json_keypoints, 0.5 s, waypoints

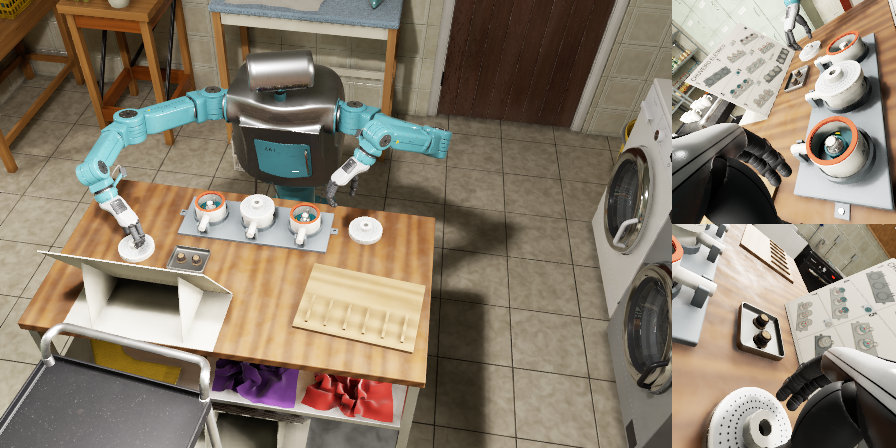R 699 -338 56, 0 0 -100, 59 80 0, 52, tips 15 13 124, 21 80 125, 4 80 125. L 521 255 144, 0 0 -100, -69 72 -1, 52, tips 15 -13 124, 21 -80 125, 4 -81 125. Base. Camera 1863 406 1418, -69 -9 -72, -15 99 2
{"right": {"points": [698.6, -338.4, 176.1, 677.6, -367.4, 56.0, 720.3, -309.5, 56.1], "thumb": [15.2, 13.3, 124.5], "index": [21.1, 80.3, 125.5], "middle": [4.1, 80.2, 125.3]}, "left": {"points": [520.2, 255.2, 263.8, 495.7, 280.8, 143.6, 545.6, 228.6, 144.0], "thumb": [15.3, -13.3, 124.1], "index": [21.1, -80.2, 125.0], "middle": [4.4, -80.7, 124.8]}, "base": [0.0, 0.0, 0.000]}

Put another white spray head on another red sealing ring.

{"right": {"points": [698.6, -338.2, 176.2, 677.5, -367.5, 56.2, 720.4, -309.3, 56.2], "thumb": [15.2, 13.2, 124.4], "index": [21.0, 80.8, 125.5]}, "left": {"points": [518.1, 322.1, 270.6, 486.9, 338.6, 150.3, 550.6, 304.1, 150.9], "thumb": [15.4, -13.0, 124.1], "index": [21.2, -80.4, 125.0], "middle": [4.4, -80.8, 124.8]}, "base": [0.0, 0.2, 0.000]}
